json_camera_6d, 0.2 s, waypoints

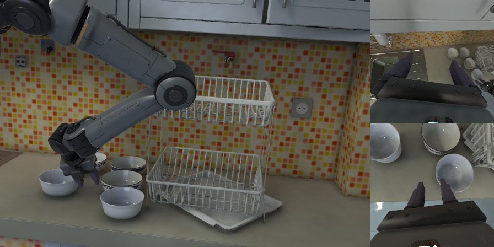R -303 180 1139, 11 66 74, 99 -15 -1, 40. L -826 -372 1197, 27 48 84, 91 14 -38, 94. Camera 601, 6 -97 -24
{"right": {"position": [-0.303, 0.180, 1.139], "rotation": [-0.107, -0.735, 0.669, 0.988, -0.154, -0.011], "gripper": 0.040}, "left": {"position": [-0.826, -0.372, 1.197], "rotation": [0.301, -0.866, 0.399, 0.914, 0.143, -0.379], "gripper": 0.094}}

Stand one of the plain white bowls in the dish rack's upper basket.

{"right": {"position": [-0.287, 0.198, 1.158], "rotation": [-0.034, -0.733, 0.679, 0.987, -0.133, -0.094], "gripper": 0.040}, "left": {"position": [-0.826, -0.372, 1.197], "rotation": [0.301, -0.866, 0.399, 0.914, 0.144, -0.378], "gripper": 0.094}}
